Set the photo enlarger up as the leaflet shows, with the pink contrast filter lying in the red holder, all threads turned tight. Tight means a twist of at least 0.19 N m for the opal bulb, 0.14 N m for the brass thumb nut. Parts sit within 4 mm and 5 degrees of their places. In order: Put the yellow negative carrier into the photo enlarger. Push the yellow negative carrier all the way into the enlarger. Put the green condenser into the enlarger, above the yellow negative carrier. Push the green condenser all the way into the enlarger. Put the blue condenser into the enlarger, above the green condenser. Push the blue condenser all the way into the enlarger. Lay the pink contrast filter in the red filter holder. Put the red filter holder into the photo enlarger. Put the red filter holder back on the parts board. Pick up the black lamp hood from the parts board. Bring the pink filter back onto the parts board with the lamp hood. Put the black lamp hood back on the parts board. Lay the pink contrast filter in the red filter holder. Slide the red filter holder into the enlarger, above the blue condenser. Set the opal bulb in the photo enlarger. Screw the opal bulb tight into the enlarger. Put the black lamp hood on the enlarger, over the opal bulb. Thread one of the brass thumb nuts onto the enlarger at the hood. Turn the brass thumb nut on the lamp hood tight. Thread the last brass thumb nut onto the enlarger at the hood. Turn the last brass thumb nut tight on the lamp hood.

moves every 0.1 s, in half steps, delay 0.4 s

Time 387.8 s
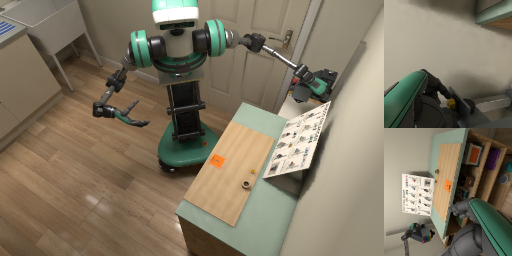C554 R428741454590484540541565436096t515488623i521606624m504606625r487607622l472604602e372763530 L681780511552577537440501580016t515474624i515431625m506456572r490460566l479461559e590736578

L500498500500488500500
hold
hold
hold
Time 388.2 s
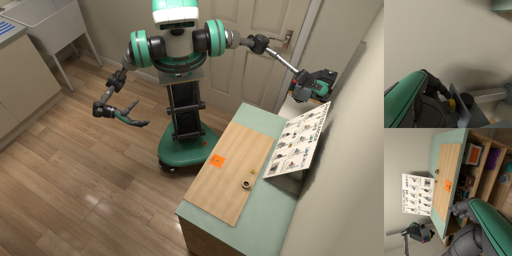C554 R428741454590484540541565436096t515488623i521606624m504606625r487607622l472604602e372763530 L681779511543576548424502565016t515474624i515431625m506456573r490460566l478461559e593734573

Lt500498500i500503500
Lt500496500i500505500
Li500505500
Lt499496500i500505500
Lt499497500i500505500
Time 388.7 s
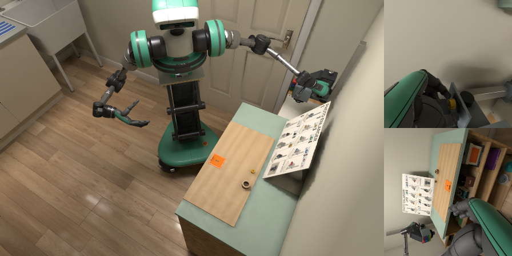C554 R428741454590484540541565436096t515488623i521606624m504606625r487607622l472604602e372763530 L681779511540576550421502561015t515474624i515431625m506457574r490460566l478461559e594733571

Lt500497500i500501500
Lt500501500i500503499
Lt501491497i502512496m500500499r500500499l500500499
Lt502486495i503518494m500500497r500500497l501500497
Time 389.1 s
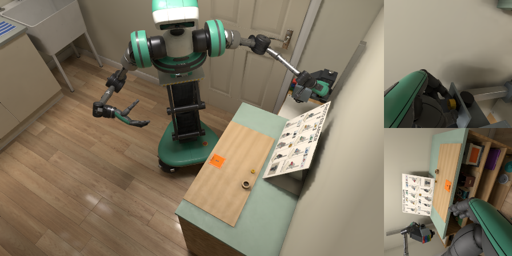C554 R428741454590484540541565436096t515488623i521606624m504606625r487607622l472604602e372763530 L681779511540576550421502561008t515469624i515436626m506457574r490460566l478461559e594733571

Li503517495
L498500500500502500500t501485495i503519493m500500497r500500497
L496500499500508500500t502482494i504522492m500500497r500500497l501500498
L496500499500516500500t502479492i504525490m500500497l500500498
L494500501500526500500t503477491i505527488m500500497r500500497l500500498
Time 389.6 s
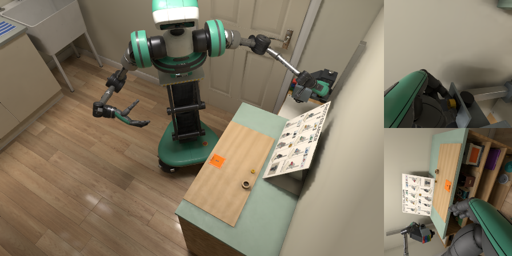C554 R428741454590484540541565436096t515488623i521606624m504606625r487607622l472604602e372763530 L681779511540576550421502561004t515467623i515438625m506457572r490460563l479461557e594733571

L494500501500536500500t503475489i502529486m500500497r500499497l500500498
L490506501500540502500t501476490i497528486m500500497l500499498
L493500503502540502500t504479491i502526488m500500497r500499497l500499498
L495498503500540500500t504486495i502519493m500500497l500499498
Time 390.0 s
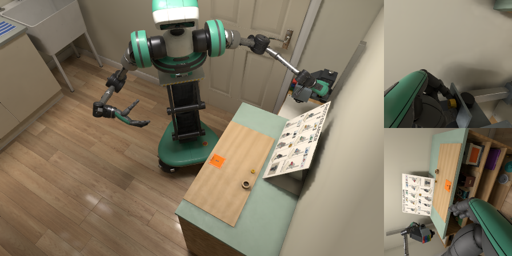C554 R428741454590484540541565436096t515488623i521606624m504606625r487607622l472604602e372763530 L681778512546576546427503568004t517466623i524438626m506456568r490460561l479460555e593734575

L495498503500540500500m500499498r500499498
L495498505500540500500t503488497i503517494m500499498l500499499
L495498505500540500500t503486496i503519493r500499499l500499499
L495500505500540500500t503485495i504521492m500499499r500498499
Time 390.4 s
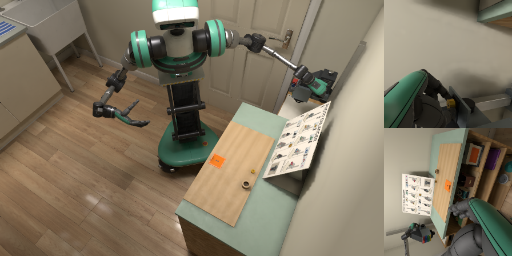C554 R428741454590484540541565436096t515488623i521606624m504606625r487607622l472604602e372763530 L681779511556576532449502586003t515466623i515438625m507456565r490459557l478459552e589736582

L497500506500538500500t502483494i504523491
L497498504500532500500e499492510
L497498504500524500500t502484494
hold
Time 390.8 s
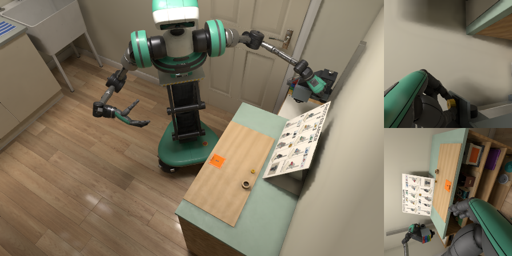C554 R428741454590484540541565436096t515488623i521606624m504606625r487607622l472604602e372763530 L681779512563576515475501597004t516465623i515438626m507455563r490458556l478458551e587734587

hold
L498498500500502502500
hold
hold
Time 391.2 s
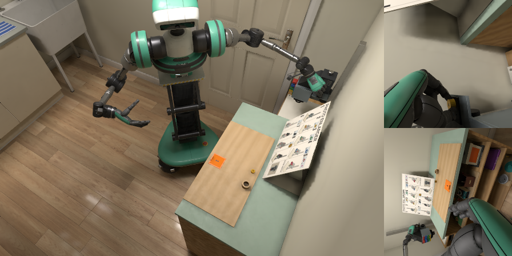C554 R428741454590484540540565436096t515488623i521606624m504606625r487607622l472604602e372764530 L681779512565576505491501600004t516465623i515438626m507455562r490457556l478458551e587732589

Lt500488496i503518494
Lt500496499i501506498
Lt500501500i500499500
Lt500501500i500499500
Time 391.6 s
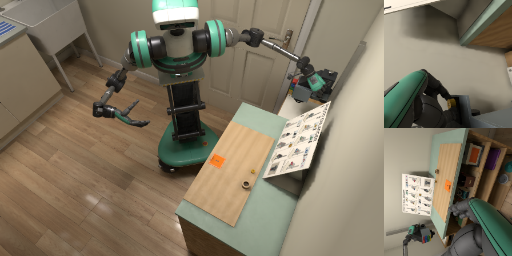C554 R428741454590484540541565436096t515488623i521606624m504606625r487607622l472604602e372764530 L681779512564577504492501600005t516466623i515437626m507455562r490457556l478458551e587732589

L498500500500492500500t500502500i500499500
L498502498500484500500t500502500i500498500
L499502496500474500500t500505500i500496499m500500502r500501501l500501501
L501500496500466500500t500506500r500501502
L503500496500462500500t500507501m500502507r500502506l501502505
L503498494500460500500t499504501i500499500m500500506r500501504l501501504
L501498494500460500500m500500506r500503504l501502504
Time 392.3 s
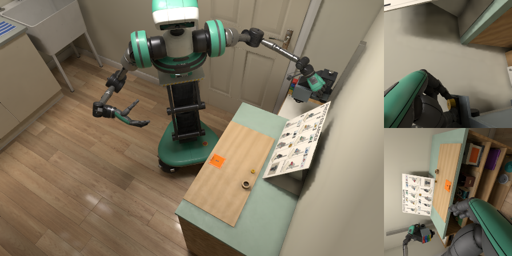C554 R428741454590484540541565436096t515488623i521606624m504606625r487607622l472604602e372764530 L680779512564577507487501599008t516468623i515435626m507455562r490457556l478458551e587732589

L501498494500460500500i500501500m500499504r500501505l501502503
L503500496500460500500l501501503
L505498497500460500500
L503500496500460500500m500500502r500500502
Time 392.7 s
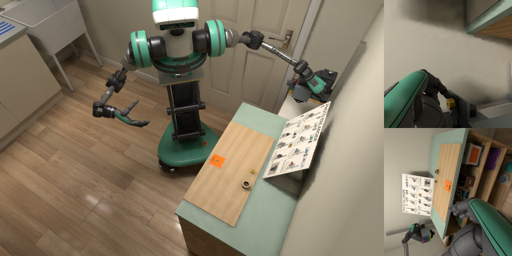C554 R428741454590484540541565436096t515488623i521606624m504606625r487607622l472604602e372764530 L681779511559577526459501591016t515475624i515431625m507456569r490459561l479460555e588736584

L503498494500462498500l500499501
L503500496500470500500
L502498498500478500500m499501501
L500500500500488500500l500500501
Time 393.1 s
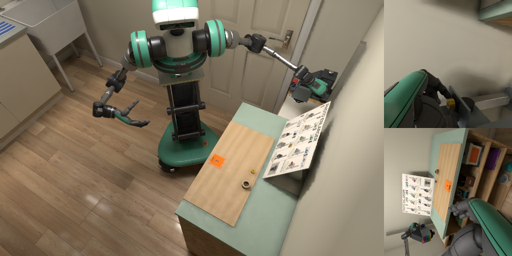C554 R428741454590484540541565436096t515488623i521606624m504606625r487607622l472604602e372764530 L681779511549577541435501576016t515475624i515432625m507455572r490460565l479462558e591736577

hold
L500500502
hold
Lt500498500i500502500
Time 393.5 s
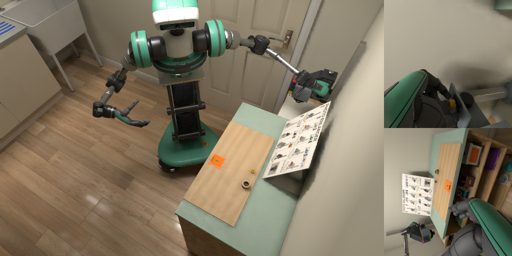C554 R428741454590484540541565436096t515488623i521606624m504606625r487607622l472604602e372764530 L681779511541576550421502561016t515475624i515432625m506456574r491460566l479461559e594734571

Lt500495500i500504500
hold
Lt500496500i500504500
Lt500496500i500504500
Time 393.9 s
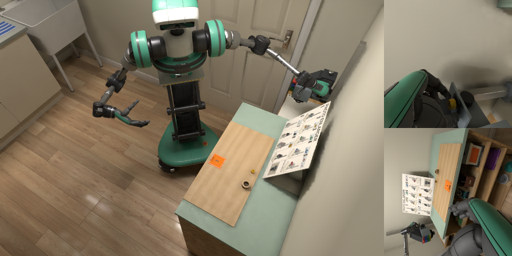C554 R428741454590484540541565436096t515488623i521606624m504606625r487607622l472604602e372764530 L681779511540576550421502561015t515475624i515432625m506456574r491460566l479461560e594734571

Li500504500
Lt500499500i500501500
Lt500493498i501509497r500499499l500500499
Lt502482494i503519493m500500497r500500497l500500497
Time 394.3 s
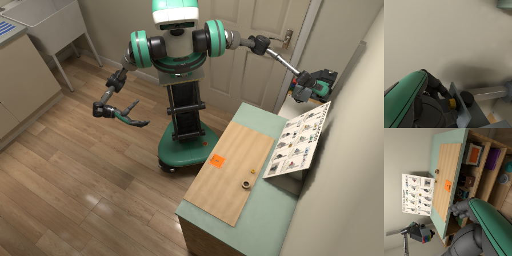C554 R428741454590484540541565436096t515488623i521606624m504606625r487607622l472604602e372764530 L681779511541576550421502561008t515469624i515436625m506457574r491460566l479461560e594734571

Lt503473489i505528488l501500497
Lt503474489i505528488r500500497
L498500500500508500500t503473488i506529487m500500497r500500497l501499497
L496500499500516500500i505528487
L496500501500526500500t502475489i505527488m500500497r499500497
L496500501500534500500t502477491i505526489m500500497r499500497l500500498
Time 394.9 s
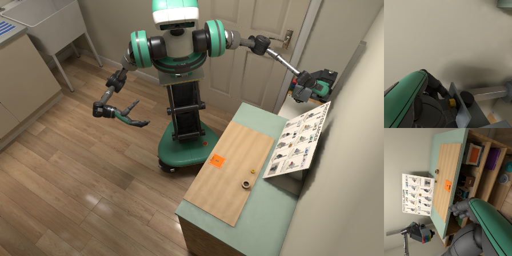C554 R428741454590484540541565436096t515488623i521606624m504606625r487607622l472604602e372764530 L681779511540576550421502561003t516466624i515439625m506456571r491460563l479461557e594734571

L495500503500540500500t501479492i504524490m500500497l500500498
L495498503500542500500t501480493i504523491m500500497r500499497l500500498
L495498503500540500500t501482493i504522491m500500497l500499498
L495500503500540500500t500483494i504521492m500500497e489490533
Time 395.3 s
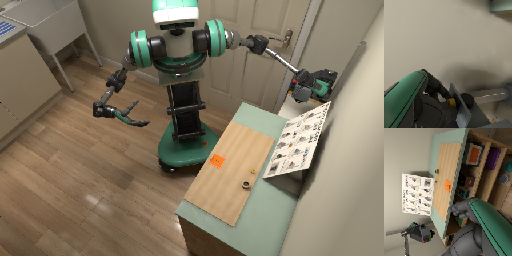C554 R428741454590484540541565436096t515488623i521606624m504606625r487607622l472604602e372764530 L681779511548576543432502573003t516465623i515438625m506456568r490460560l479460554e591736576

L495500503500540500500t500484494i504520492m500499498r500499499
L495500503500540500500m500499498r500499499l500499499
L495500503500540500500t498484494i503522491
L497500504498540500500t498482493i504525490r499498499e495486518
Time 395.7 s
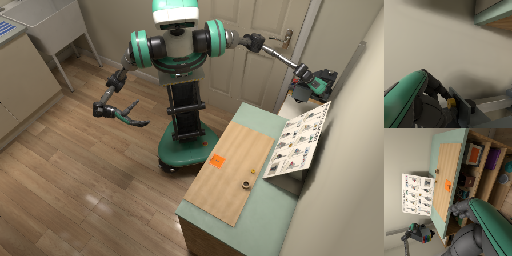C554 R428741454590484540541565436096t515488623i521606624m504606625r487607622l472604602e372764530 L681779512558576528455501589004t517465623i515437626m506456564r490459557l479459552e588736584

L501500504498532500500t499479492i504526489e495498509
L501500504498524500500t500477490i505527488
L500502502t500476490i502528488
Li502527488
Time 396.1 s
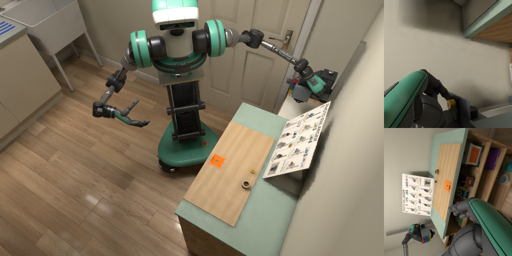C554 R428741454590484540541565436096t515488623i521606624m504606625r487607622l472604602e372763530 L680779512564576511481501598004t516466623i516438625m506455562r490458556l478458551e587733588

L500498500502502500500
Lt501477491i505526489
Lt501479492i505525490
Lt500484494i503519493
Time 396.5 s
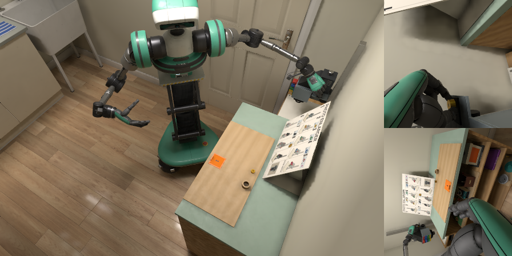C554 R428741454590484540541565436096t515488623i521606624m504606625r487607622l472604602e372763530 L680779512565576504492502600004t516465623i515438625m506455562r490457556l478458551e587733589

Lt500495498i501507498
Lt500501500i500499500
Lt500501500i500499500
Lt500502500i500499500
L500496500t500502500i500499500
L500490500t499507500i500495499m500500502r500501501l500501501
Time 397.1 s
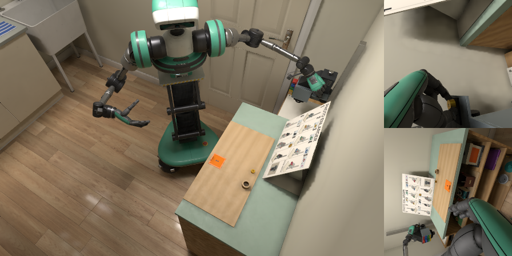C554 R428741454590484540541565436096t515488623i521606624m504606625r487607622l472604602e372763530 L680779512564576504493502600005t517466623i515437626m506455562r490457556l478458551e587733589

L496480499t499508500i500493499r500501502
L490472501t499507501i500495500m500500505r500502506l501502505
L476464501m500500506r500501504l501501504
L462460501m500500506l501502504e479518519
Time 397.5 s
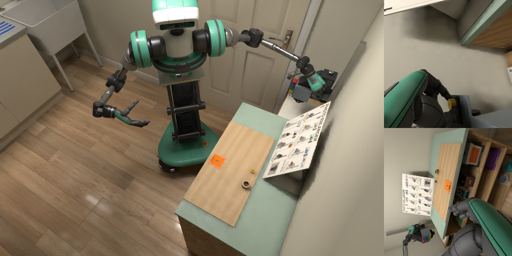C554 R428741454590484540541565436096t515488623i521606624m504606625r487607622l472604602e372763530 L680778512565576504493502600010t516469624i515434626m506455563r490457556l478458551e587733589

L449462501m500500504r501502503l500501504e471532520
L445470500r501502503l500501504
L454480499m500500502r500501503l500499503
L466488497m500500502l501500501
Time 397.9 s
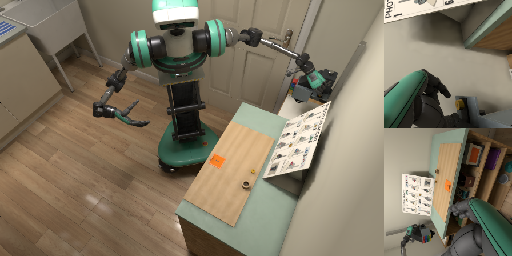C554 R428741454590484540541565436096t515488623i521606624m504606625r487607622l472604602e372763530 L676772512565576504493502600019t515476624i515429625m506455569r490459561l478460555e585734592

L482496497m500500502r500499501l501500501
Lm500500502r500499502
hold
hold
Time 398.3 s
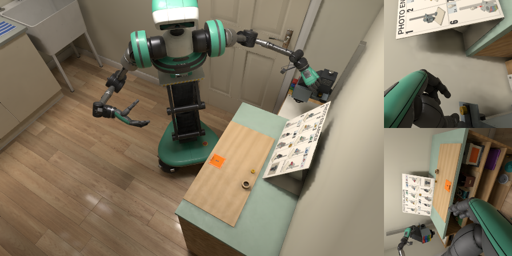C554 R428741454590484540541565436096t515488623i521606624m504606625r487607622l472604602e372764530 L667767512565576504492502600019t515477624i515429626m506456571r490461564l478461559e580738595

L484500496m500501501
L467504491500498502500
L440508483
L417510474499496504500
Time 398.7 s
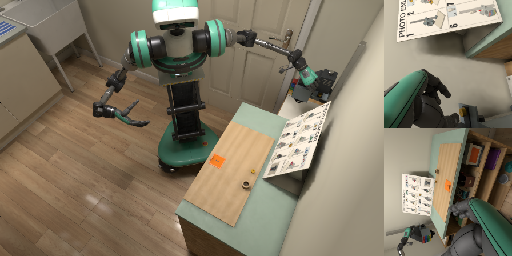C554 R428741454590484540541565436096t515488623i521606624m504606625r487607622l472604602e372763530 L666767512565576504492502600019t515477624i515429626m506456573r490460566l479461560e580738596

L402512468499494506500
L396514463499492508500
L397516459499490510500
L398514453498490512500
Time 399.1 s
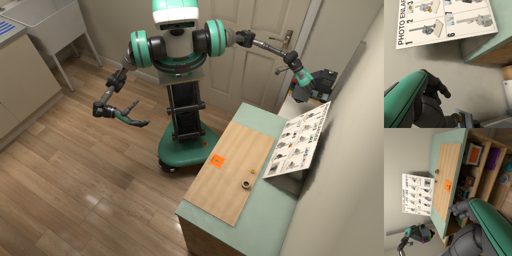C554 R428741454590484540541565436096t515488623i521606624m504606625r487607622l472604602e372763530 L655768508563577505491502600019t515477624i515429626m506457574r490460566l479461560e576741598

L402514448498488516500e511512477
L405514444498484516500
L408516440497482518500
L410516437495480520500
